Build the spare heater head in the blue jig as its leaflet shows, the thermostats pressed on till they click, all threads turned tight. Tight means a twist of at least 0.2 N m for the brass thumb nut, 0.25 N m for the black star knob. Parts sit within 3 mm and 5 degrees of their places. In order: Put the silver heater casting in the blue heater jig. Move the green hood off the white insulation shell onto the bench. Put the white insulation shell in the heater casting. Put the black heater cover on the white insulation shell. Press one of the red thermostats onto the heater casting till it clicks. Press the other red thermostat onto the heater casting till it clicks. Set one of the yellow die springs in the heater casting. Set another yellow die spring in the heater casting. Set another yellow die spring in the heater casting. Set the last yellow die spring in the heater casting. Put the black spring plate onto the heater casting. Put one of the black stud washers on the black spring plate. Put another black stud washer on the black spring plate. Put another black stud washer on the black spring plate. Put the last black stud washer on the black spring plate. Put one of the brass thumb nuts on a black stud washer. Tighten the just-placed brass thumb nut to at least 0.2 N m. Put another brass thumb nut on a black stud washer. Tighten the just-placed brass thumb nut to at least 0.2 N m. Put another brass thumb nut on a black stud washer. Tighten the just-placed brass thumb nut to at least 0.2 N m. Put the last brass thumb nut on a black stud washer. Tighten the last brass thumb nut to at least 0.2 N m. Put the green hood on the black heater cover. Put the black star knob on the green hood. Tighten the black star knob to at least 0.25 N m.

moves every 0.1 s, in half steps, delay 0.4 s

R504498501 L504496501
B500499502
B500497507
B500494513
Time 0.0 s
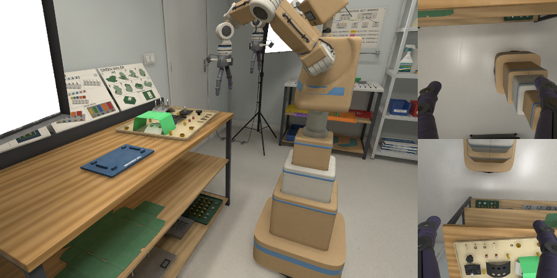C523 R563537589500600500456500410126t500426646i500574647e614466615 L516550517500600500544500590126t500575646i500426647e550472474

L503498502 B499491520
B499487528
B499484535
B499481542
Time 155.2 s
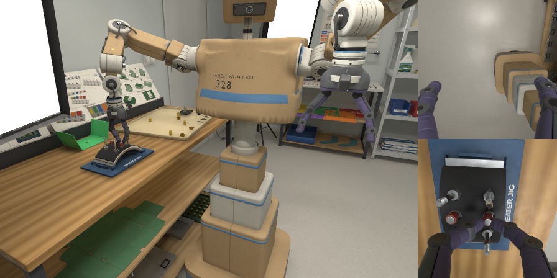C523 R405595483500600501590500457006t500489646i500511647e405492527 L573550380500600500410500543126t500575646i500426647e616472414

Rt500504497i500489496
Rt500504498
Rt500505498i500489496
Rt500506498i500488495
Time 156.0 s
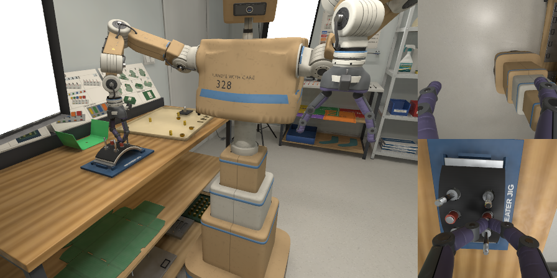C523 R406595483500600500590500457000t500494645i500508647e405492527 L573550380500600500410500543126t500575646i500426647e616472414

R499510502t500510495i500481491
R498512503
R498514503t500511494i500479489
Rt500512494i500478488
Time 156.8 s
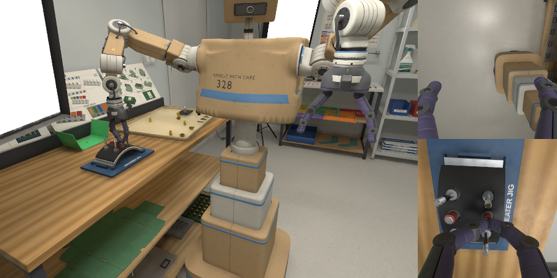C523 R406596483500600500590500457000t500494645i500508646e405492526 L573551380500600500410499543126t500575646i500426647e615472414

Ri500472484
Rt500517491i500471483
Rt500517490i500470482
R498494503t500518490i500469481
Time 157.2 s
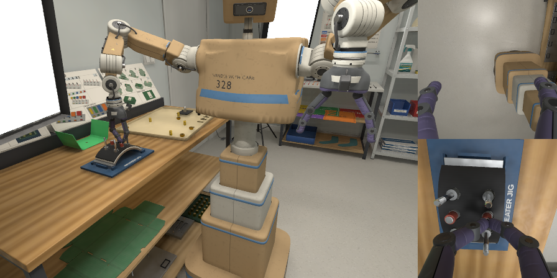C523 R406595483500600501590500457000t500494645i500508647e405492526 L573551380500600500410500543126t500575646i500426647e616472414

R498492503
Rt500509494i500480488
R500494503t500495499i500499497
Rt500486501i500511500
Rt500484502i500514501
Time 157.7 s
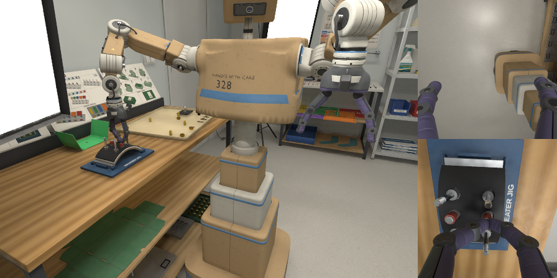C523 R405595483500600501590500457000t500494645i500508647e405492527 L573550380500600500410500543126t500575646i500426647e616472414

R502496501t500489502i500513502
hold
Ri500502500
R502500501
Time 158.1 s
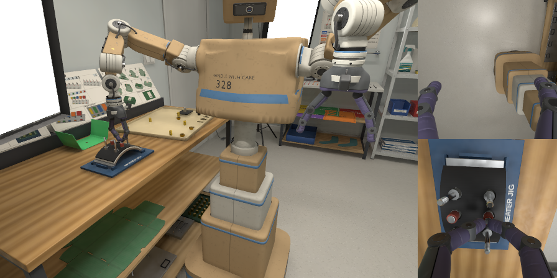C523 R405595483500600501590500457015t500483645i500514646e405492527 L573550380500600500410500543126t500575646i500426647e616472414

R502508501
R502518501
R500518503
R500514503
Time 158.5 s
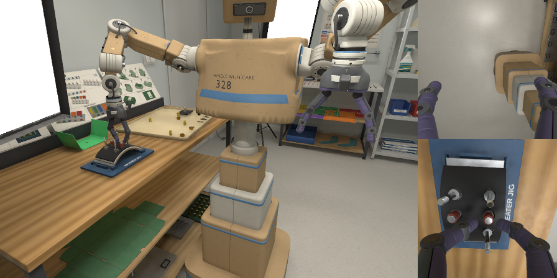C523 R405595483500600501590500457025t500479646i500520647e405492527 L573550380500600500410500543126t500575646i500426647e616472414

R502506501497500500500
hold
hold
hold
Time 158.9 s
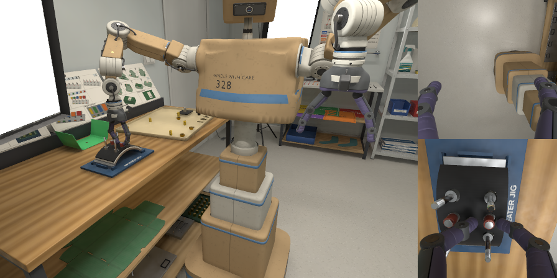C523 R405599483500600501590500457025t500479646i500520647e405494525 L573550380500600500410500543126t500575646i500426647e616472414

Rt500506500i500495500
hold
Rt500506500i500495500
Rt500506500i500495500
Rt500505500i500499500
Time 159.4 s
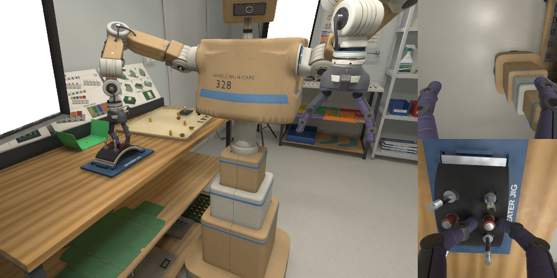C523 R405599483500600500590500457023t500480646i500520647e404494526 L573550380500600500410500543126t500575646i500426647e616472414

Rt500506500
Rt500504498i500492497
Rt500509495i500483493
Rt500513493i500475489
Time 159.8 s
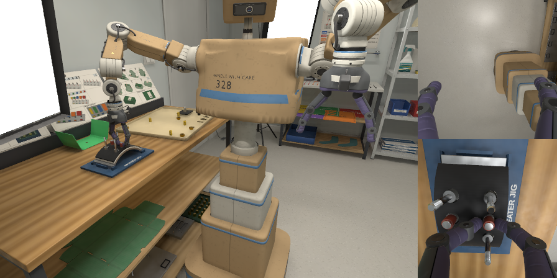C523 R405599483500600500590500457013t500486646i500516647e404494526 L573550380500600500410500543126t500575646i500426647e616472414

Rt500514493i500476489
hold
hold
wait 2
R502494501
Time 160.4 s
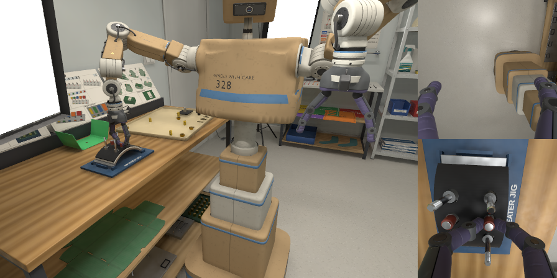C523 R405599483500600500590500457009t500489646i500515647e404494526 L573550380500600500410500543126t500575646i500426647e616472414

hold
hold
R500492500
hold
R502492501
hold
hold
hold
hold
hold
R503492500
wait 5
Rt500507497i500488496
